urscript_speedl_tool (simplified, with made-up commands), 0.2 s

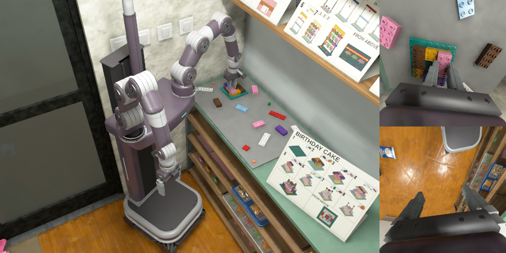R -108 1266 927, 0 100 0, 61 0 79, 94. L 229 1346 1694, 1 100 1, -88 1 -47, 24. Base. Camera 2231, -1 70 71, 100 2 0

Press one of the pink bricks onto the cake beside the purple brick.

right: speedl(in_tool([-0.002, 0.009, -0.001, 0.00, 0.00, 0.00]), a=5)
right: rq_move(0)
left: speedl(in_tool([-0.001, -0.009, -0.029, -0.02, -0.01, 0.01]), a=5)
left: rq_move(148)
set_base([0.000, 0.000, 0.00])
